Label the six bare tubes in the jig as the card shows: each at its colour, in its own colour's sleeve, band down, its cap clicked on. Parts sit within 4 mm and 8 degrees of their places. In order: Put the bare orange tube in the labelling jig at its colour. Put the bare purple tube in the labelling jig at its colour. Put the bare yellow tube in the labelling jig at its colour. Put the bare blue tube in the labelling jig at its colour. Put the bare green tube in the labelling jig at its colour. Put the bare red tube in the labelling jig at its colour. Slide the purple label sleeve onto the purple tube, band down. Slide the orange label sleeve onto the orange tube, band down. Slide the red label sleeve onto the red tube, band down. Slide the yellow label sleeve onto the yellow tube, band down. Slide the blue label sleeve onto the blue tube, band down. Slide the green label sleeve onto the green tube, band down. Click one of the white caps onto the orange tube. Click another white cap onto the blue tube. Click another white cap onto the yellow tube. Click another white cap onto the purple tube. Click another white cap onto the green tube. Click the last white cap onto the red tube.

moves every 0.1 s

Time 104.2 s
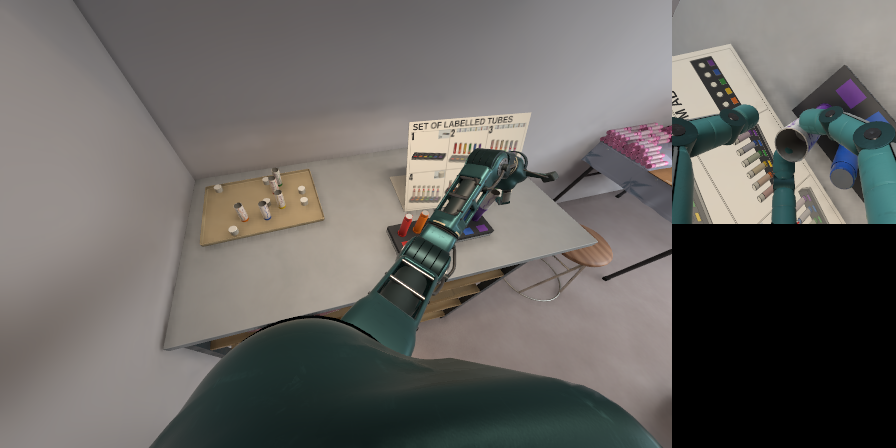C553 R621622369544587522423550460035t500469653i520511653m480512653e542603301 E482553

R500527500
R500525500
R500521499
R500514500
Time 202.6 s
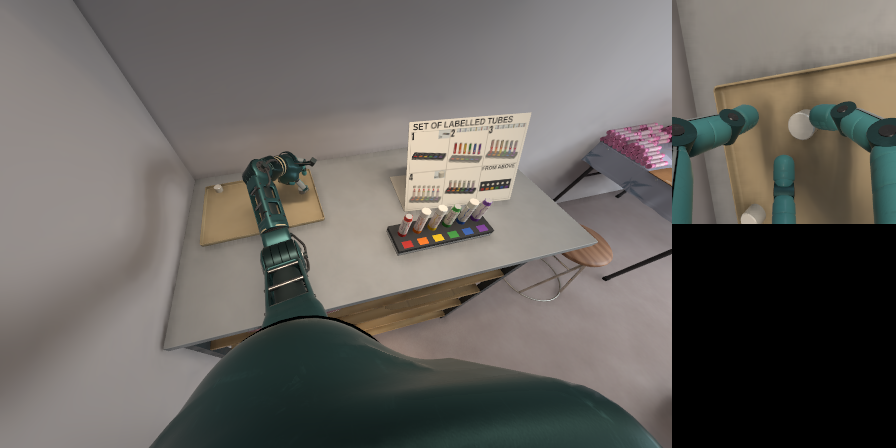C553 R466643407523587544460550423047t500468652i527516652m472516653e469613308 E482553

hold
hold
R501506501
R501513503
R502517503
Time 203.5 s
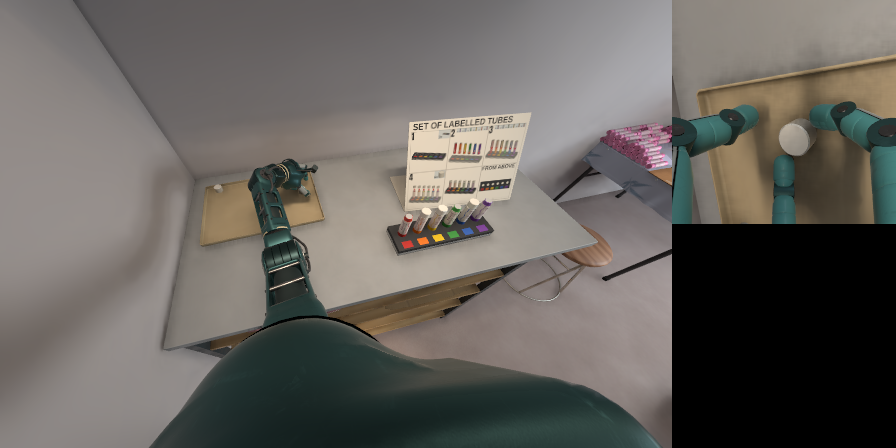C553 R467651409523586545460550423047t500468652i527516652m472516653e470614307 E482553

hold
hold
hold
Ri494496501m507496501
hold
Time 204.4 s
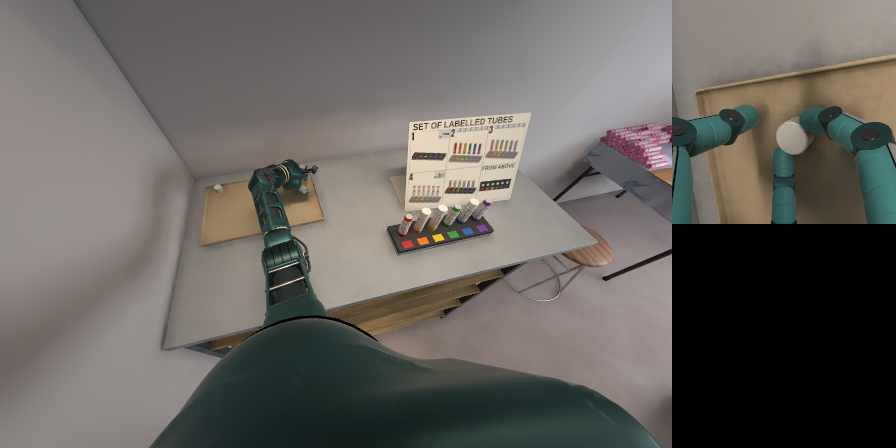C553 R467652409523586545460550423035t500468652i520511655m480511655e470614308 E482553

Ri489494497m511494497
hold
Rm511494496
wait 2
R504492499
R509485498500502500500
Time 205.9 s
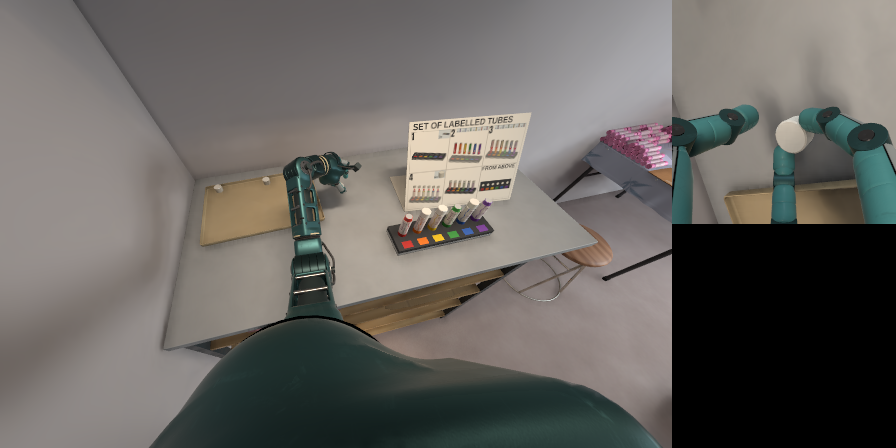C553 R506639398533587538442550435034t500468652i520511655m481511655e484621305 E482553

R555488487500509499500
R554488487500509500500
R554488487500509500500
R553488487499508500500
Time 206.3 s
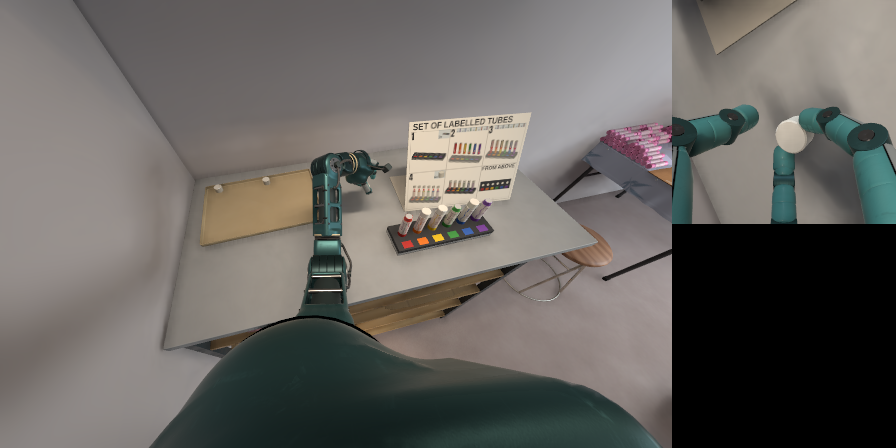C553 R529634393537587533435550443034t500468652i520511655m481511655e494622304 E482553

R554488487499507499500
R554488487500507499500
R554488487500507499500
R554487487500507500500
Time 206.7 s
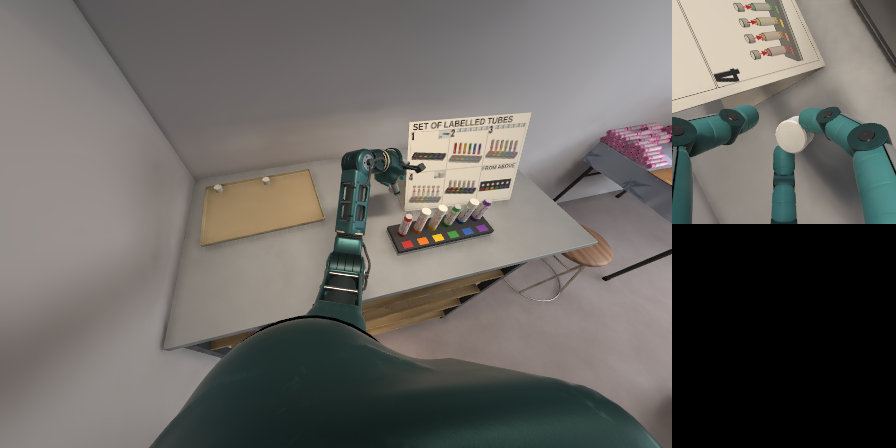C553 R551629387541587529430550449034t500468652i520511655m481511655e504621305 E482553

R554488487500506500500
R554488487500505500500
R554488487500505499500
R554488486500505499500
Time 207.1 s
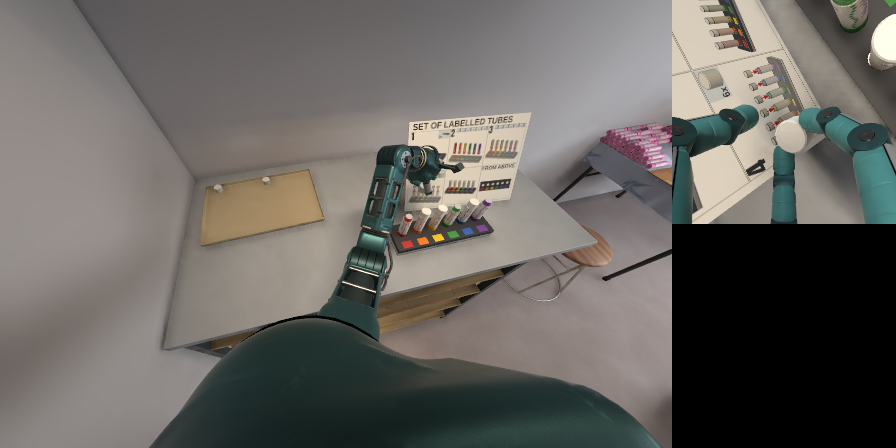C553 R574624381543587525426550455034t500468652i520511655m481511655e515617305 E482553

R553488486500504500500
R554488487500503500500
R554487487501503500500
R554488486501503500500
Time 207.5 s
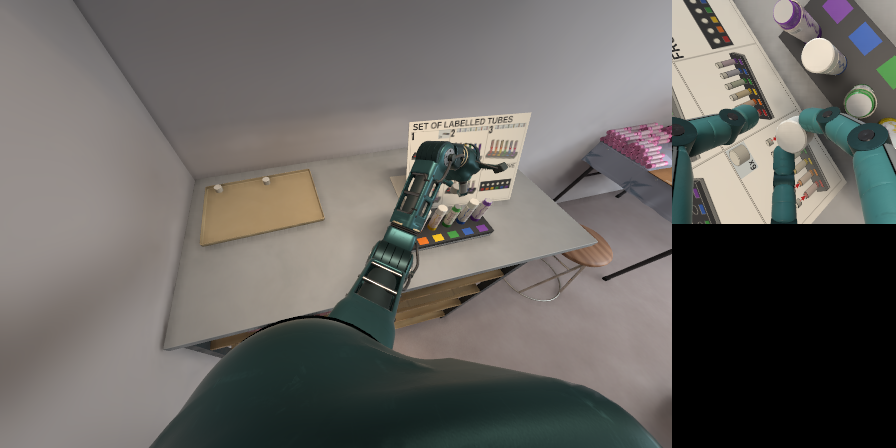C553 R593619376544587523424550458034t500468652i520511655m481511655e527611305 E482553

R553489486500502499500
R552491487500501499500
R545498489
R535506491
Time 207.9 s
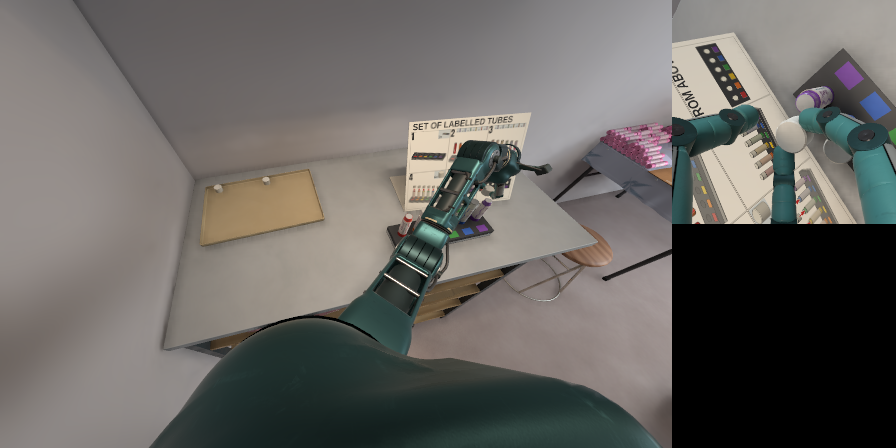C553 R616617370544587522423550460034t500468652i520511655m481511655e539604303 E482553

R520512495500501500500
R508513498
R501509500
hold
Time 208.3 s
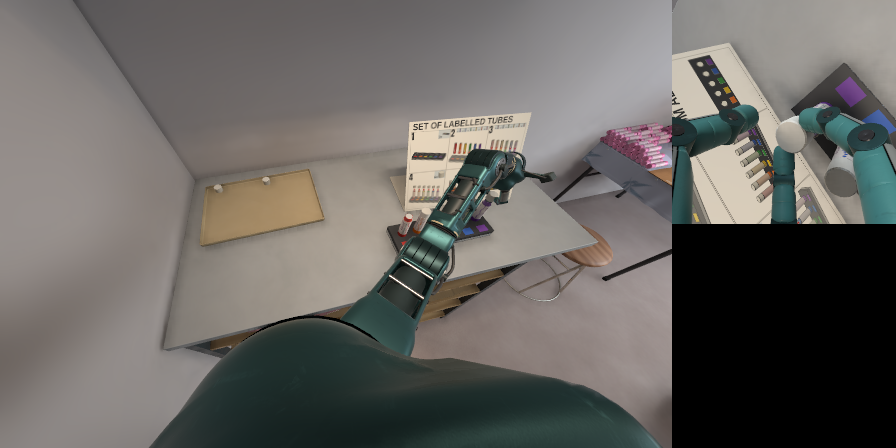C554 R620621369544587522423550460034t500468652i520511655m481511655e542603301 E482553

hold
R499501499
R498502498
R498502498
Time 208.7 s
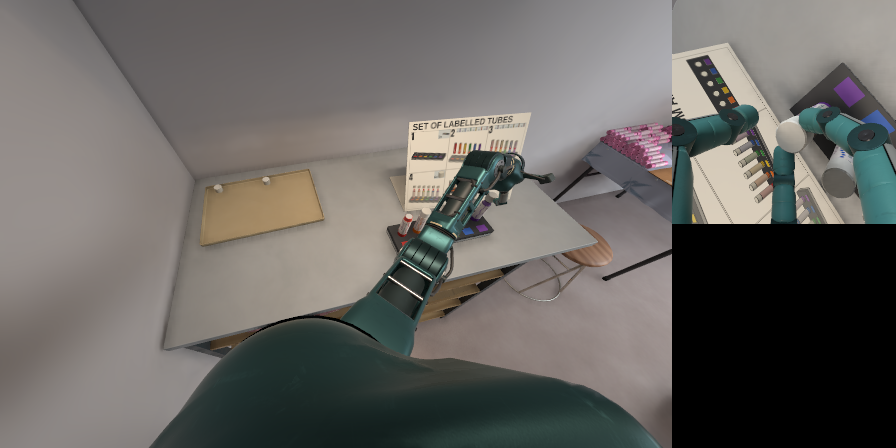C553 R620622369545587522423550460034t500468652i520511655m481511655e541604301 E482553

R499502500
R500504500
R500506500
R500507500
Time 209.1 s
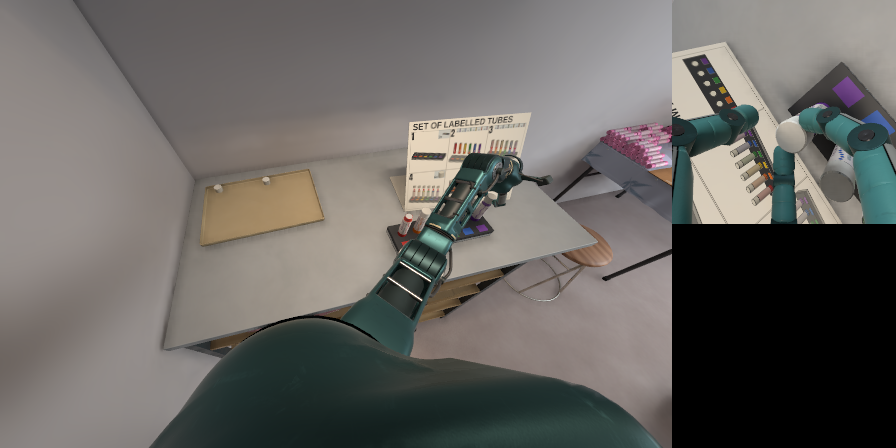C553 R620624369545587522423550460034t500468652i520511655m481511655e541605301 E482553

R500507500
R499506500
R499505500
R500504500
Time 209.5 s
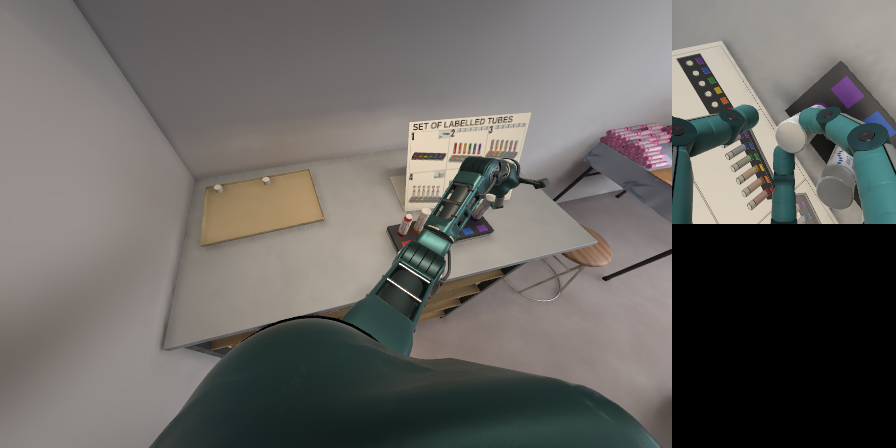C553 R619626369545587522423550461034t500468652i520511655m481511655e541606301 E482553

R500504500
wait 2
R500503500
hold
Ri492496497m508496497
Ri497498499m503498499
R500502500i501500500m499500500
Rt500498500i501501500m499501500
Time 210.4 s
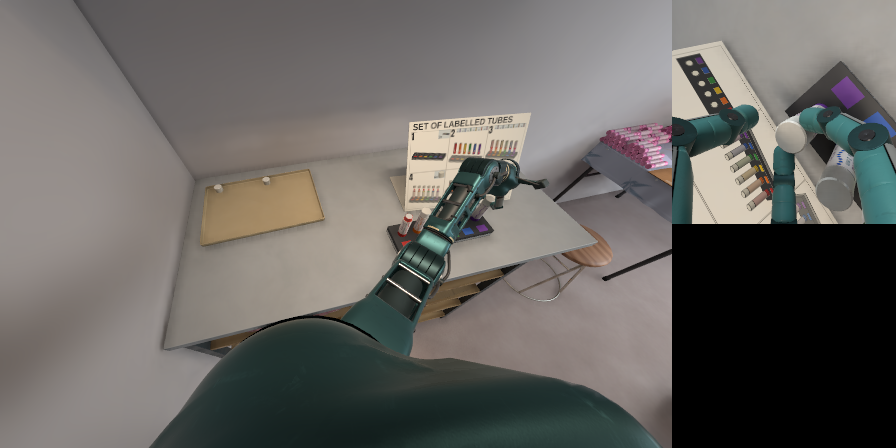C553 R620626369545587522423550461035t500468652i520512656m481511655e541606301 E482553

R500501500t500497500i502501500m498501500
Rt500496500i502501500m498501500
R500497500t500494500i505503499m495503499
R498489500t500496500i507504498m492504498
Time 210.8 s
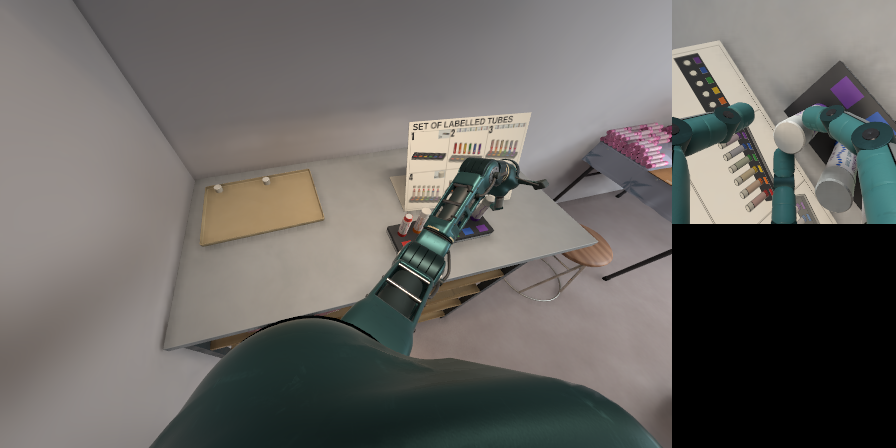C554 R619626368544587522423550460042t500464652i523513655m478513655e540606300 E482553

R493481502501499500500t500499500i506503498
R479478506501497499500t500502500i503502498m496502498
R464481509500495499500t500504500
R452488512500493499500t500504500i500500499m500500499
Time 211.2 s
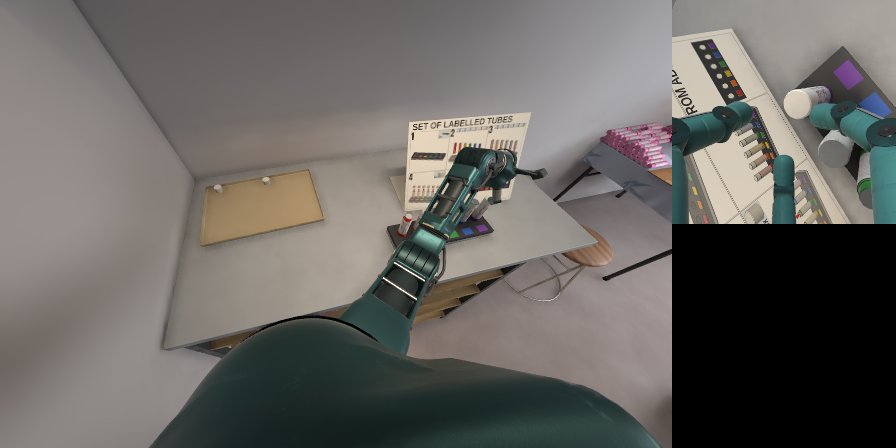C553 R611618371544586525425551458050t500464652i528516653m472516653e537607302 E482553

R447494513500492499500t500505500i499500500
R444498514500491499500
R444499514501491499500
R445499514501491500500
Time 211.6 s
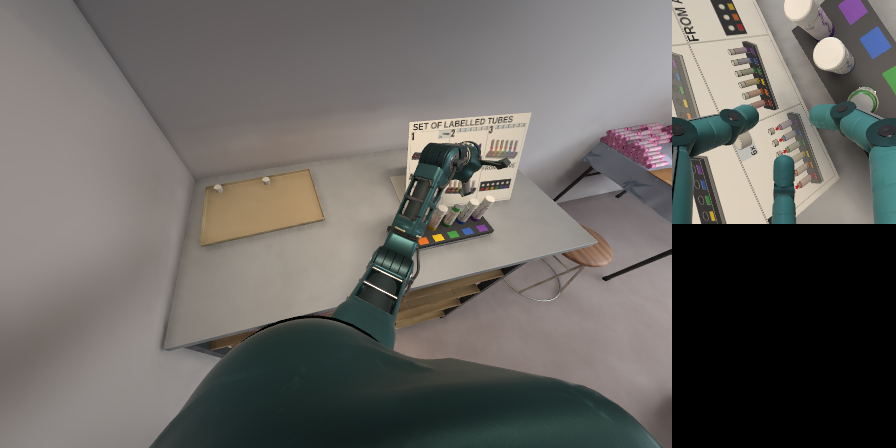C553 R589616377543585531432553450046t500469652i527516653m472516652e526615303 E482553

R445499514501492500500
R445499514501492499500
R445499514500491499500
R445499514500491499500
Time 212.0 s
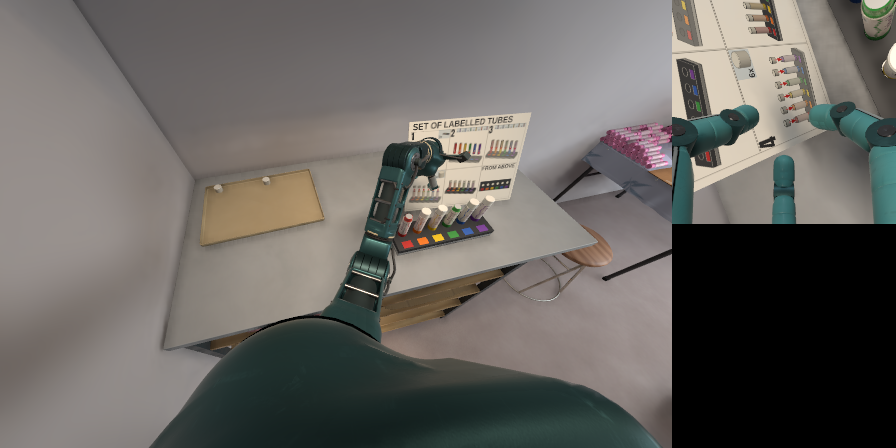C553 R566616383540584537439554442046t500469652i527516653m472516652e515619304 E482553

R445498514501491500500
R445499514501492500500
R445499514501492499500
R445499514501491499500
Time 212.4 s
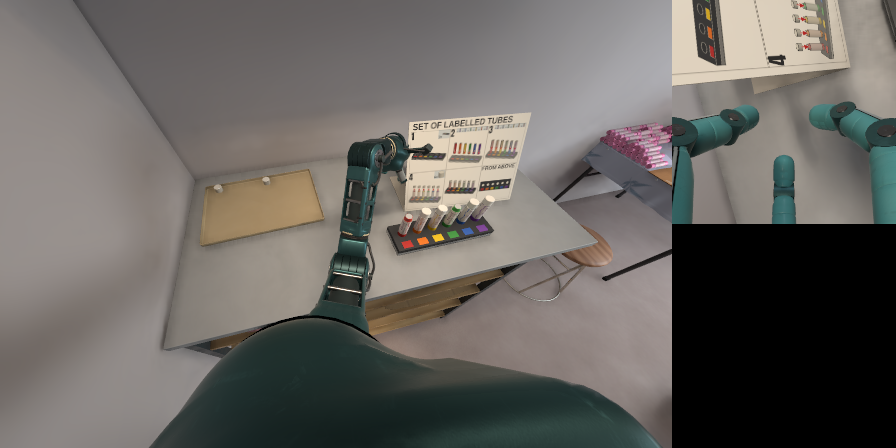C553 R543615389536583542447556436046t500469652i527516653m472516652e504621305 E482553

R445499514501491500500
R446498514501491500500
R445498514501491499500
R445499514502491499500
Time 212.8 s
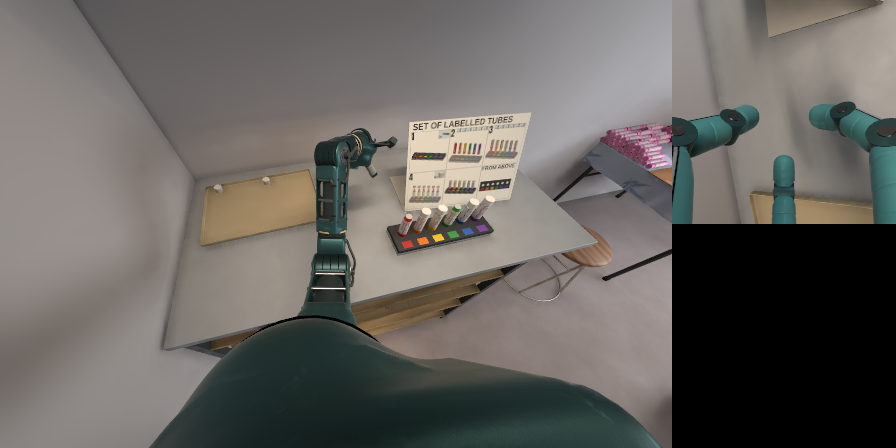C553 R520615395531582548456557431046t500469652i527516653m472516652e494621306 E482553

R445499514502492500500
R445499514501492500500
R445498514501491500500
R445499514501491500500
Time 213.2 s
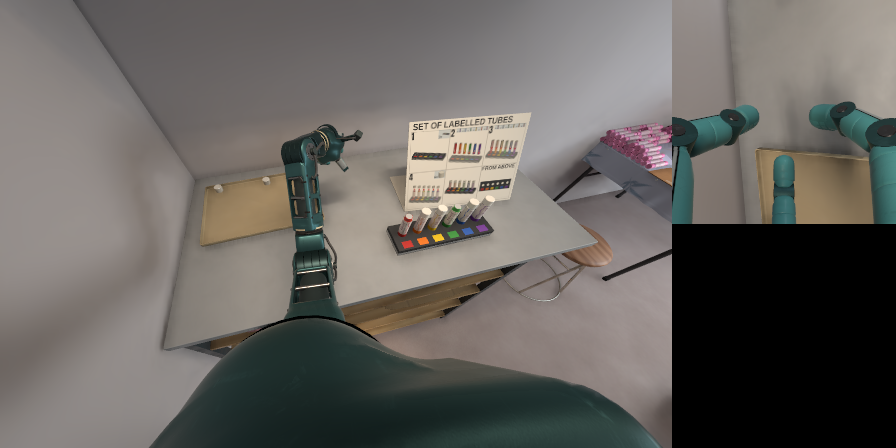C553 R497614402526581553465559427046t500469652i527516653m472516652e484619307 E482553

R446499514502491500500
R445499514502491499500
R445498514502491500500
R445498514502491500500
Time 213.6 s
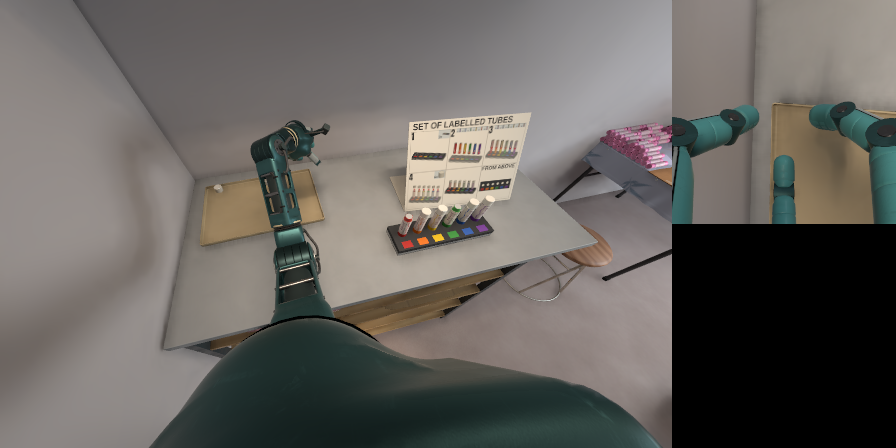C553 R474614408520579558475561425046t500469652i527516653m472516652e474615308 E482553

R445499514502491500500
R445499513501491500500
R446498513501492500500
R446498514502492500500
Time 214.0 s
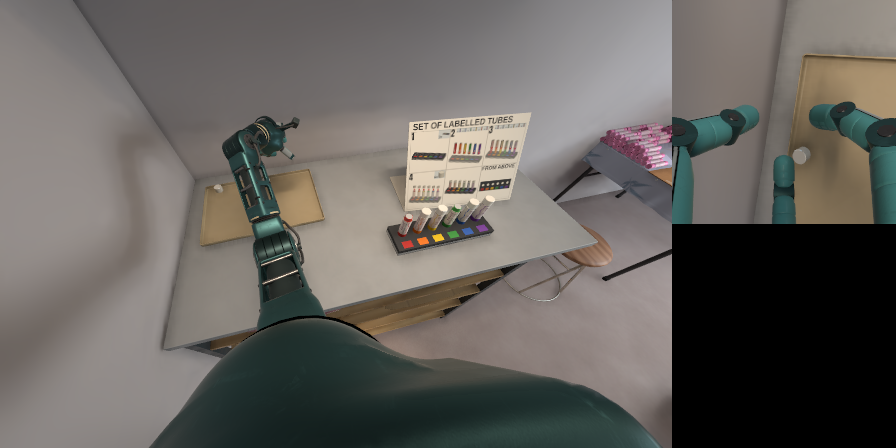C553 R452613414513578561485562423046t500469652i527516653m472516652e465607310 E482553

R447499514502491500500
R453500512502492500500
R463502509501494501500
R477507505501496501500
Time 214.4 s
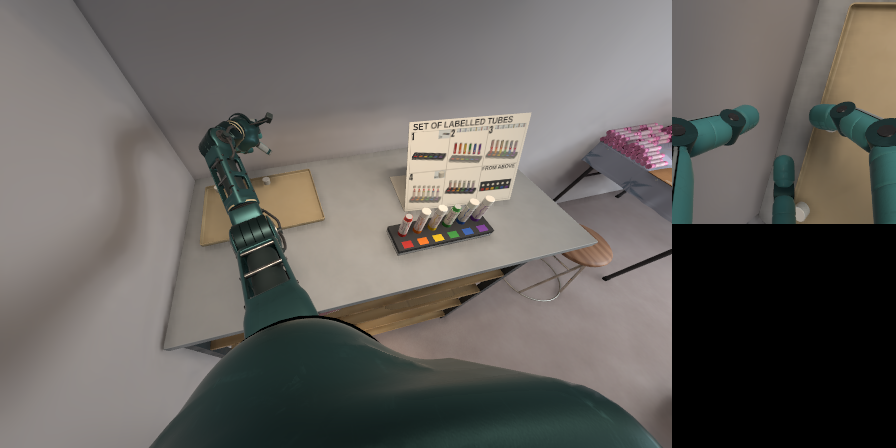C553 R432613419507577563493564423046t500469652i527516653m472516652e457596313 E482553

R490510503
R498508501
hold
hold
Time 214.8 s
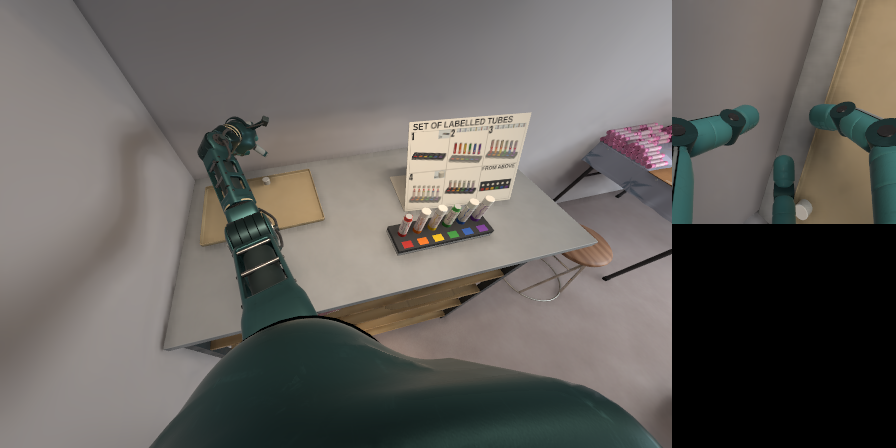C553 R429616420505577564494564423046t500469652i527516653m472516652e456596313 E482553

hold
hold
R500502500
R500508500e500507500
R500515500e500515500
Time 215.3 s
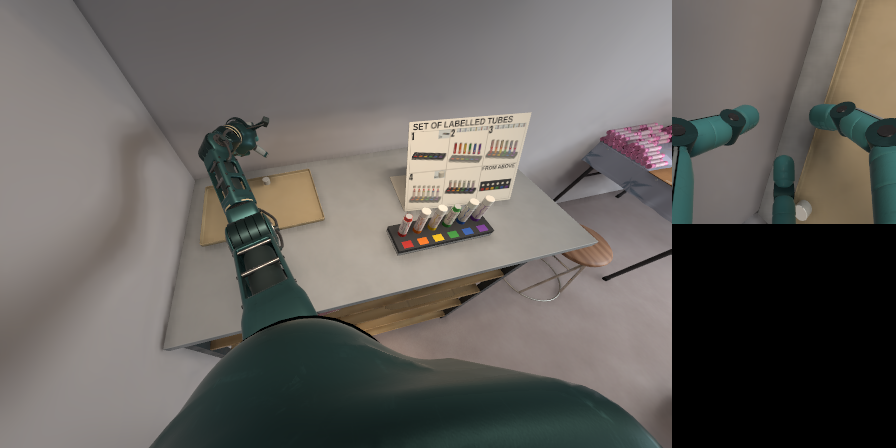C553 R429616420505577564494564423046t500469652i527516653m472516652e456596313 E482553

R500523500e500521500
R500525500e500522500
R500524500e500521500
R500519500e500520500
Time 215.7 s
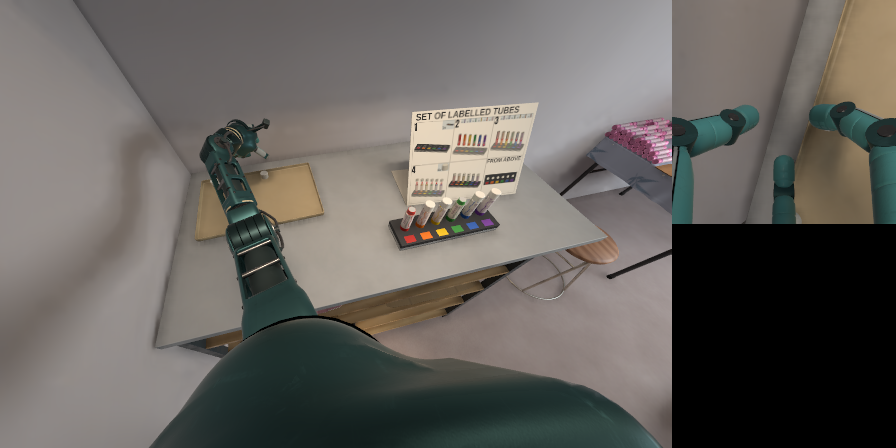C554 R429618420505577564494564423046t500469652i527516653m472516652e456597312 E482553

R500518500e499519500
R500518500e499519500
R500520500e500520500
R500520500e500520500
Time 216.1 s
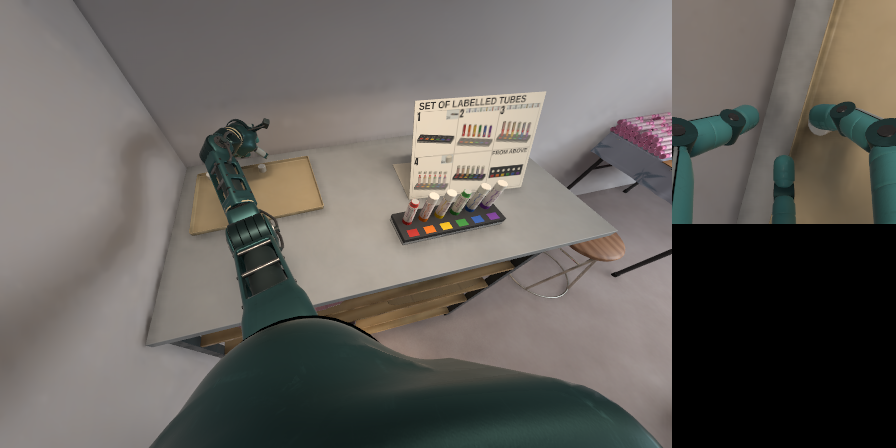C553 R429618420505577564494564423046t500469652i527516653m472516652e456596312 E482553

R500519500e500519500
R500518500e499518500
R500514500e499518501
R500508500e499513501
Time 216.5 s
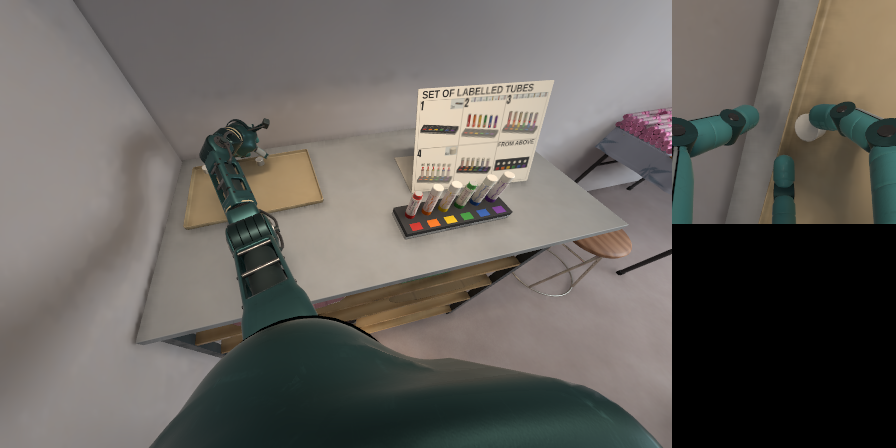C553 R429617420505577564494564423046t500469652i527516653m472516652e456596313 E482553

hold
hold
hold
hold
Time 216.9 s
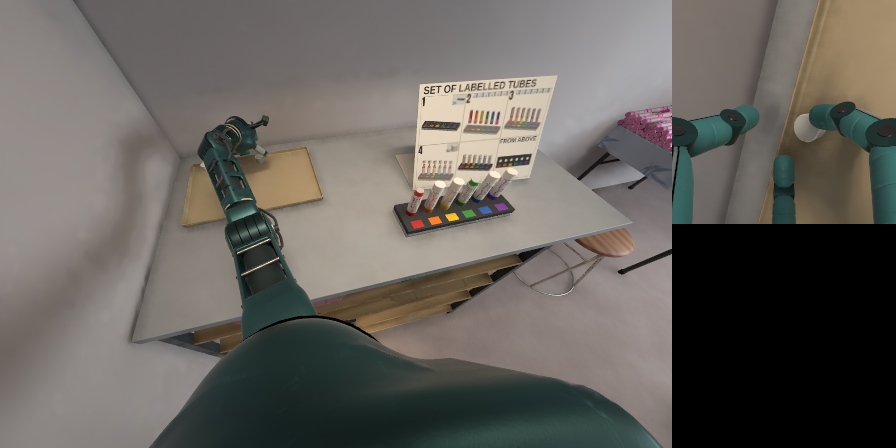C553 R429616420505577564494564423046t500469652i527516653m472516652e456595313 E482553

R500508502
R500514503500501499500
R500518503
R500517503
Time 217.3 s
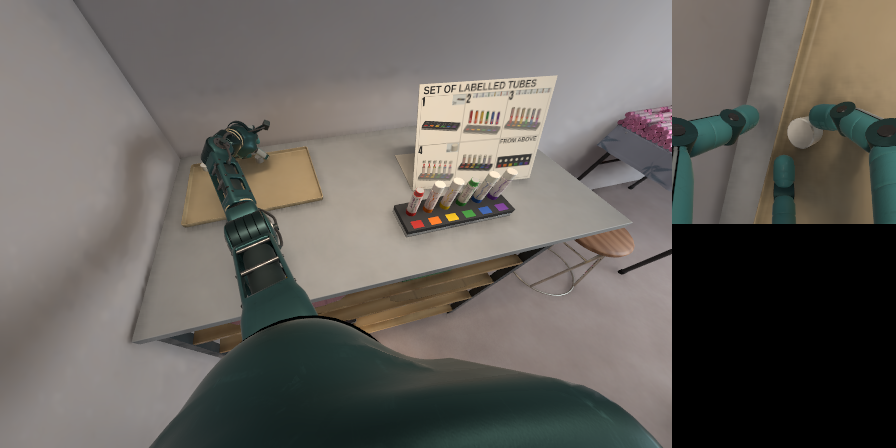C553 R429620421506577564494564423046t500469652i527516653m472516652e456595313 E482553

R500513502
R501508501
R500504500
hold
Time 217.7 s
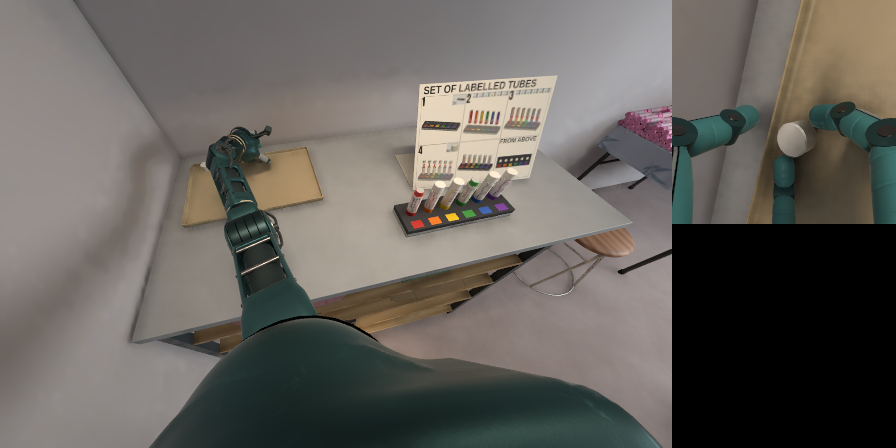C553 R429625421506577564494564424046t500469652i527516653m472516652e456595313 E482553

hold
hold
Ri493496501m506496502
hold
Ri492496500m507496501
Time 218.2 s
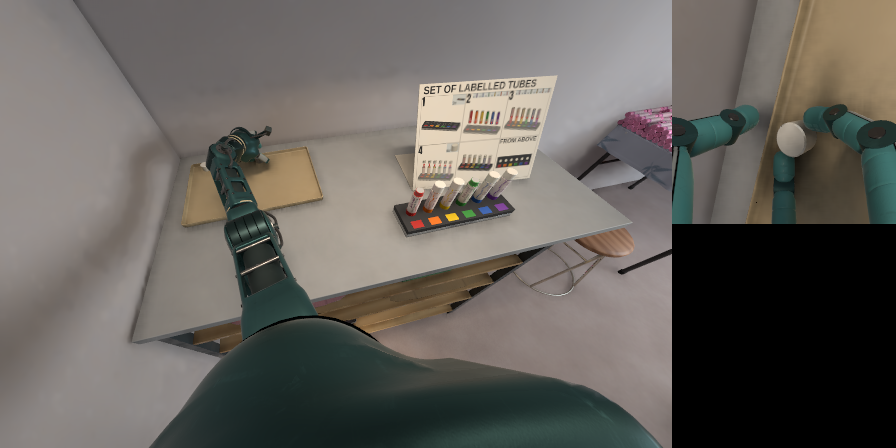C553 R429625421506577564494564424039t500469652i522513654m477513654e456595313 E482553

Ri491495499m510494499
hold
Ri490494498m511494497
Ri489494496m511494496
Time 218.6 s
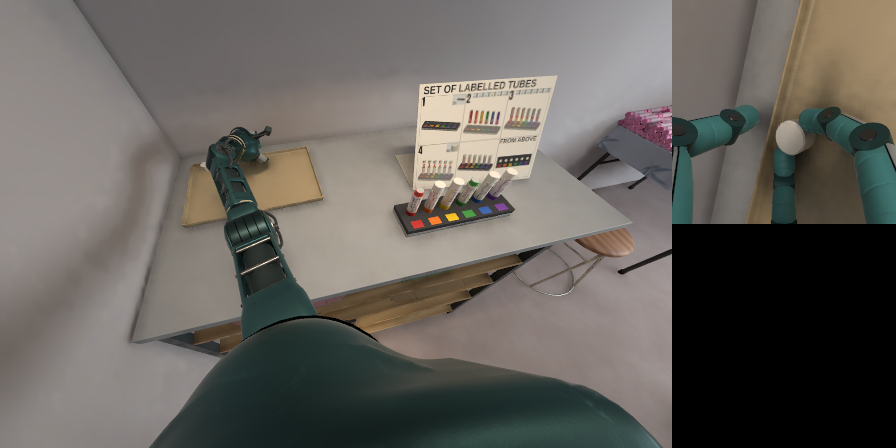C553 R429625421506577564494564424034t500469652i519511655m480511655e456595313 E482553

hold
Ri489494496
hold
hold
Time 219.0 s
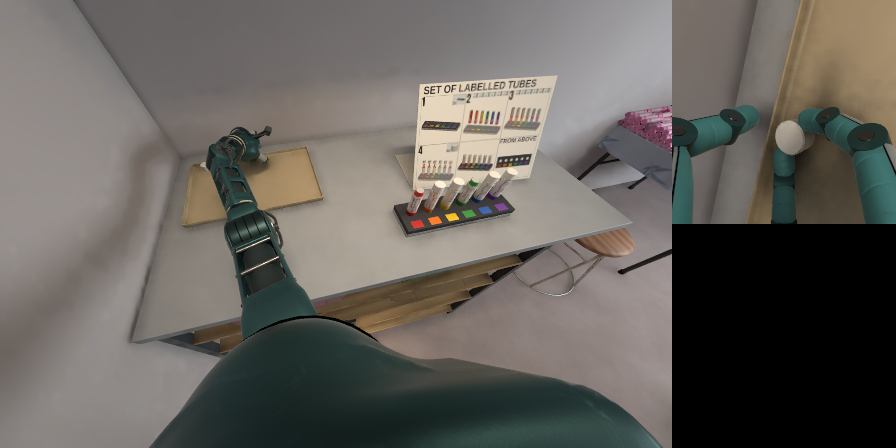C553 R429625421506577564494564424034t500469652i519511655m480511655e456595313 E482553

R503492499
R508485498500502500500
R521483493500506500500
R534487488500511500500
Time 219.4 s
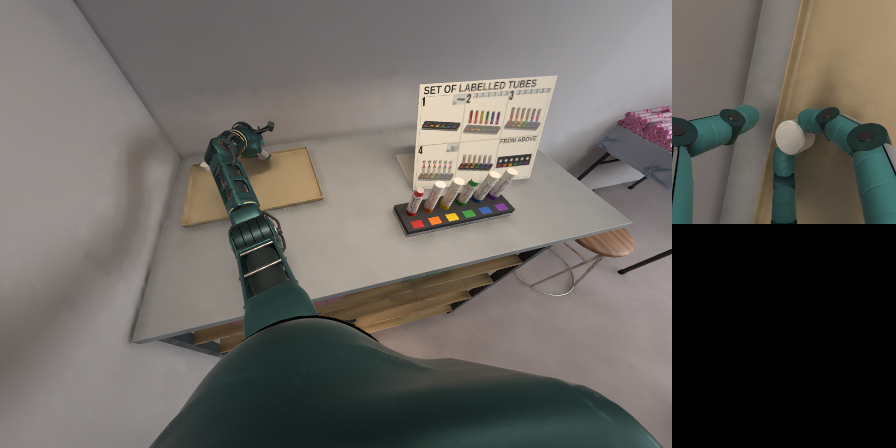C553 R435619419510577563489564424034t500469652i519511655m480511655e457597312 E482553

R544489485500515500500
R548489484500517500500
R550489483500518500500
R551490482500518499500
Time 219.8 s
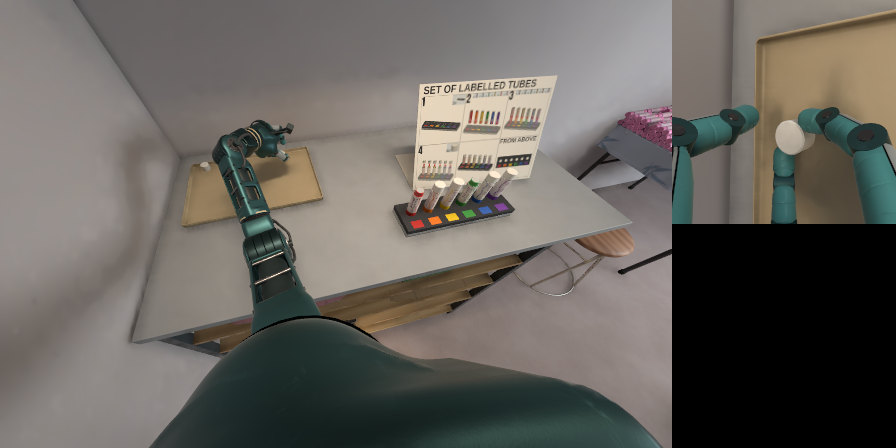C553 R455615412524577560472564429034t500469652i519511655m480511655e462606310 E482553

R552490482500517499500
R552489483499516499500
R551489483499516500500
R551489483500516500500
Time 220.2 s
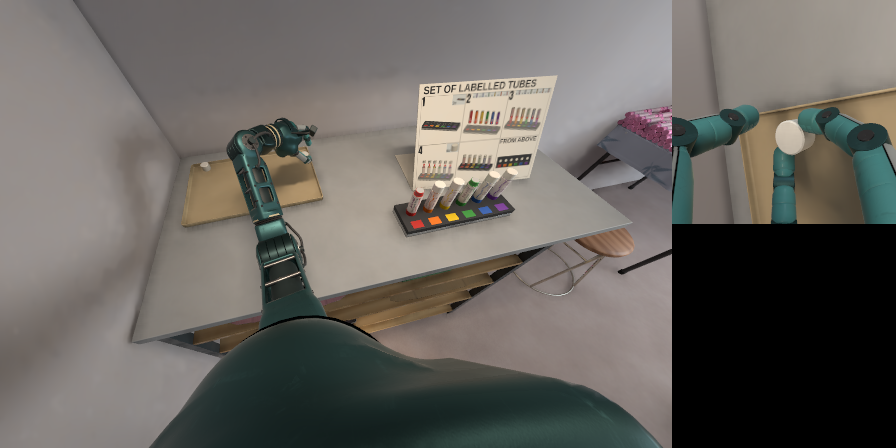C553 R476610405536577553456564437034t500469652i519511655m480511655e467610310 E482553

R551490483500515500500
R551489483500514499500
R551489483499514499500
R551490483499513500500
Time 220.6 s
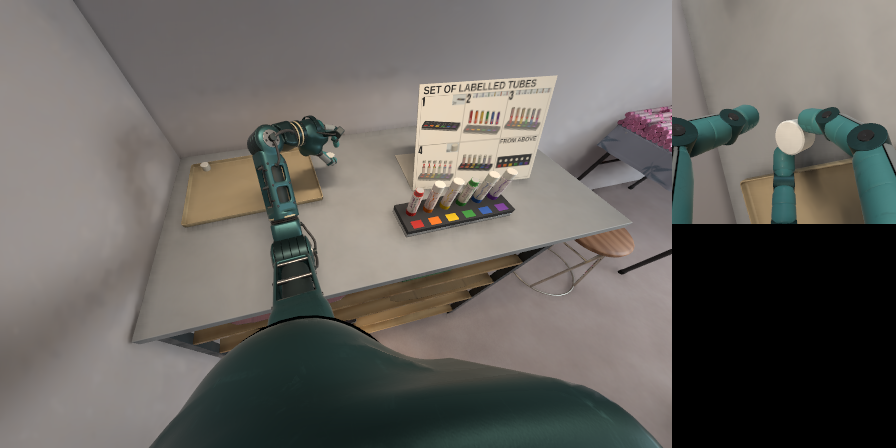C553 R498606397546577544445564446034t500469652i519511655m480511655e474612310 E482553

R551490483500512500500
R551490483500512499500
R551489483500511499500
R550489483500511500500
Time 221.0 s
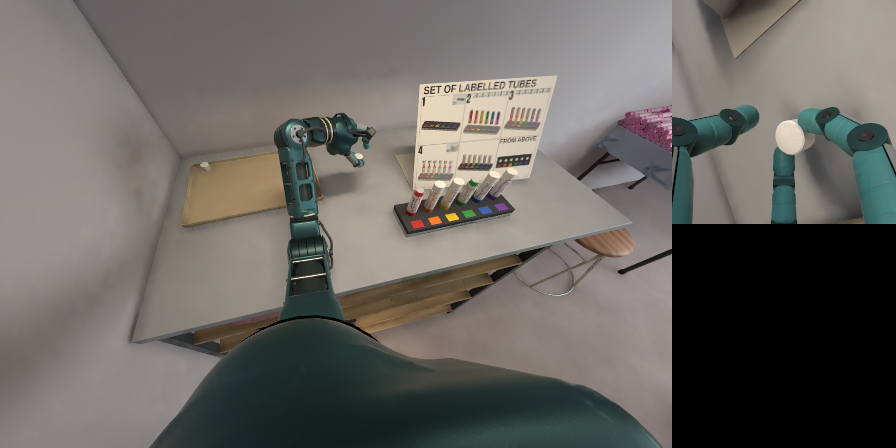C553 R516602390552577538438564455034t500469652i519511655m480511655e483613312 E482553

R550490482500510500500
R550489483500509500500
R551489483499509500500
R551489483500508499500
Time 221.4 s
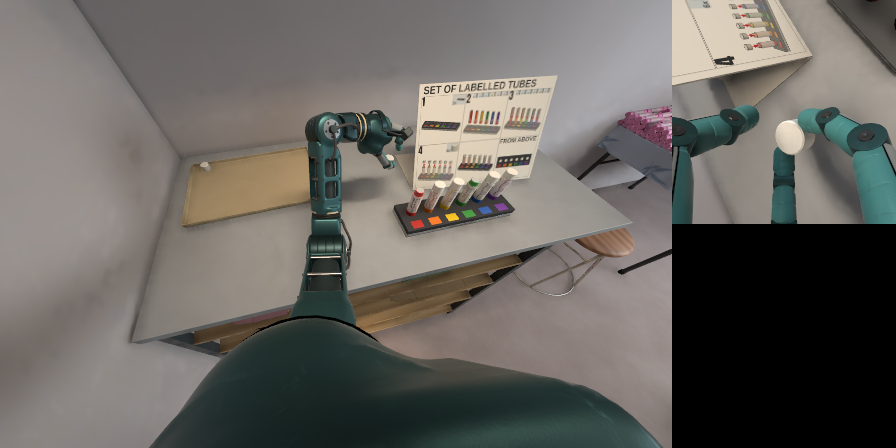C553 R540597382557577529432564465034t500469652i519511655m480511655e493612313 E482553

R551490483500507499500
R551490483500507500500
R551489482500506500500
R550489482500505499500
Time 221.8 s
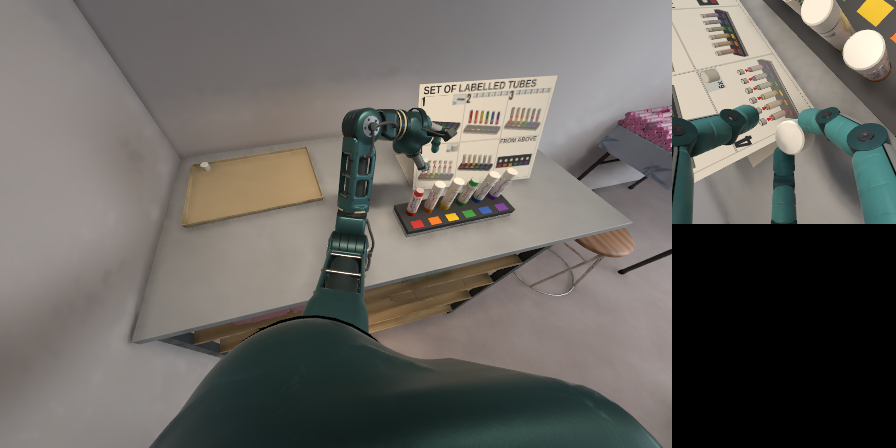C553 R561593374559577524429564471034t500469652i519511655m480511655e505610313 E482553

R550489483500505499500
R551489483500504500500
R551490482500503500500
R549492483500502500500
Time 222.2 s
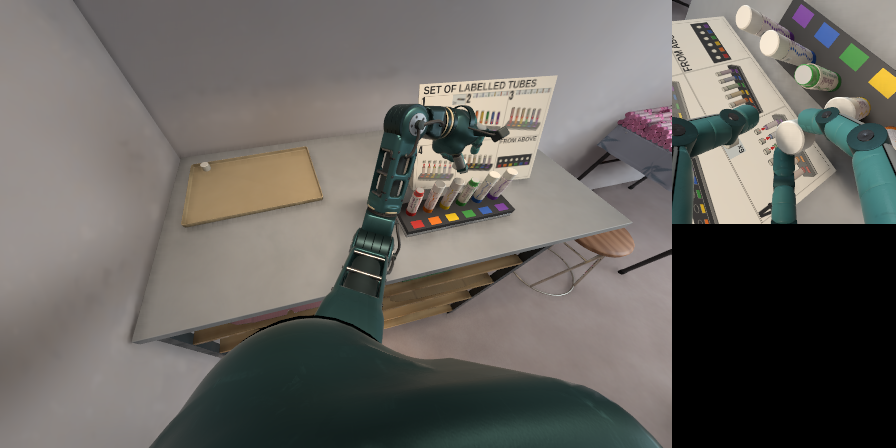C553 R582589367561577520428564475034t500469652i519511655m480511655e518608312 E482553

R541500485
R532508489500501499500
R518513493
R507514498
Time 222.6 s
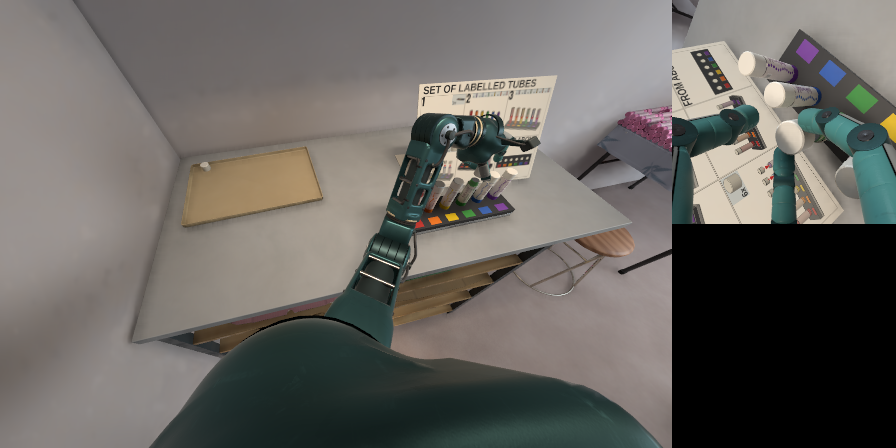C553 R594592363561577520427564475034t500469652i519511655m480511655e526608308 E482553

R500509500
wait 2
R500500499
hold
R499501499
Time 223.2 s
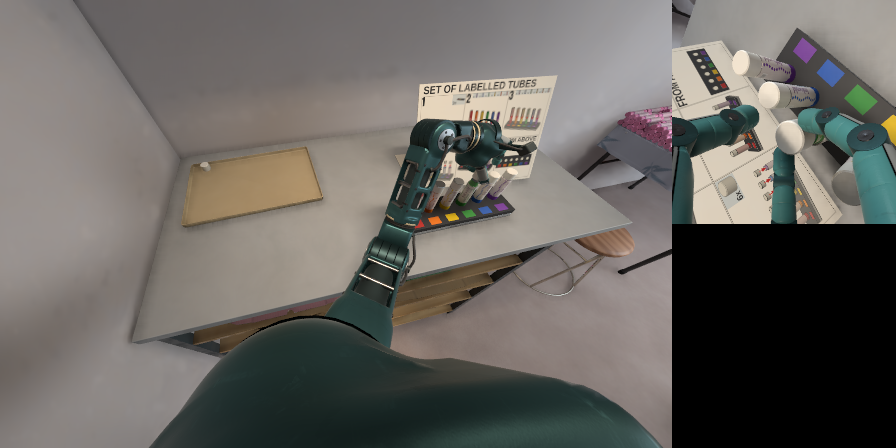C553 R594594362561576520428565475034t500469652i519511655m480511655e526610307 E482553

R498502498
R498504498
R499505499
R499505500
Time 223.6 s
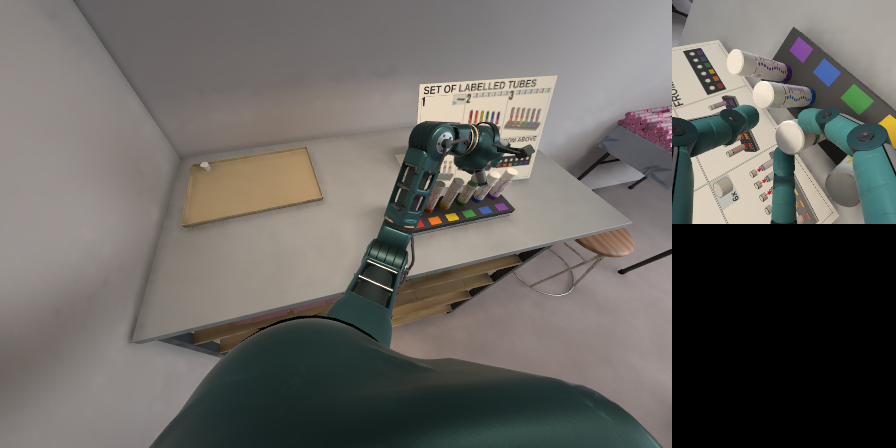C553 R593595362561576520428565475034t500469652i519511655m480511655e525611306 E482553

R500506501500500501500
R500506500
R500507500
R500506500
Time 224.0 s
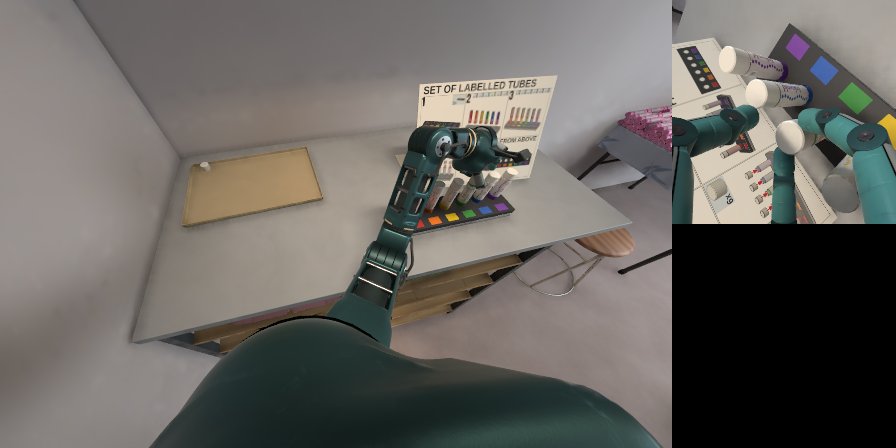C553 R593598362561577520427564475034t500469652i519511655m480511655e525612305 E482553

R500505500
R500504500
R500504500
R500504500500500500500
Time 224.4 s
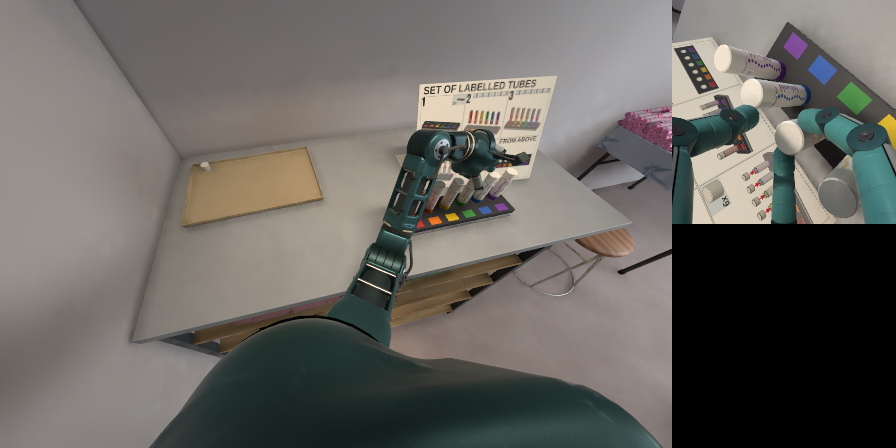C553 R593599362561577520427564476034t500469652i519511655m480511655e525613305 E482553

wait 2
Ri495497498m505497498
R500502501i499500500m501500500
Rt500499500i501500500m499500500
R500501500t500498500i502501500m499501500
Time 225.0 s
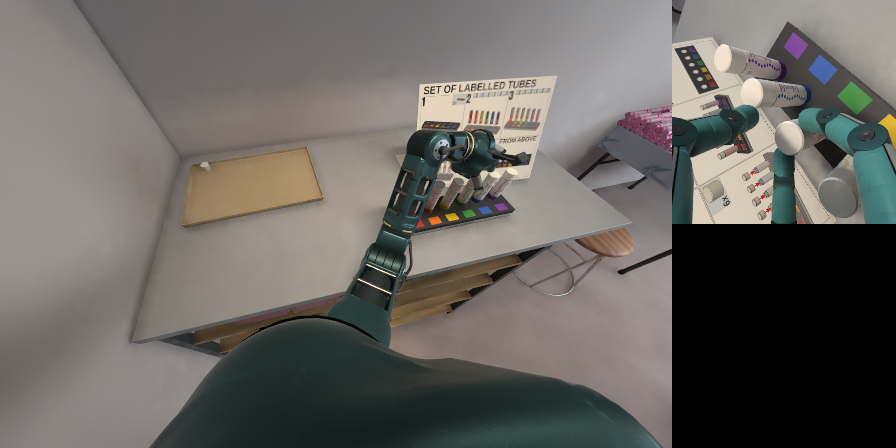C553 R593599362561577520427564476035t500469652i520511655m479512655e524613305 E482553

Rt500497500i502501500m498501500
R500498500t500496500i502501500m498501500
R498490501t500495500i507504498m493504498
R493482502t500497500i508505498
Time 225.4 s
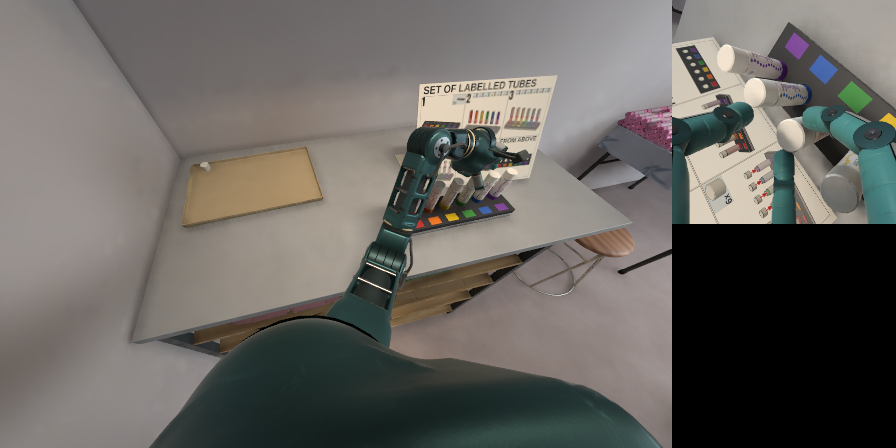C553 R593598362561577520427564475043t500464652i522513655m476514655e524613305 E482553

R479479505t500501500i506503498m496503498
R464483508500499500500t500503500i502501499
R452489510500498499500t500504500m500500499
R446496511500497499500t500504500
